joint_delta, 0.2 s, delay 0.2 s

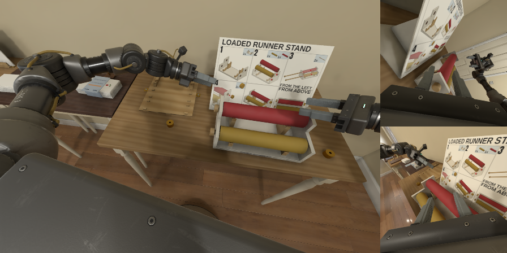R joints 48 59 -28 122 -55 8 -100, 519 -215 205, 40 82 -40, 90 -43 0, 48. L joints 78 47 -84 100 -22 21 -57, 591 95 168, 20 -93 -30, -58 -36 73, 43. Torso joints 646. Base. Camera 120 22 526, 56 18 -81, 31 -95 0

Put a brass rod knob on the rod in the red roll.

R620344411580411302673500 L500500500499500500498500 B500500500
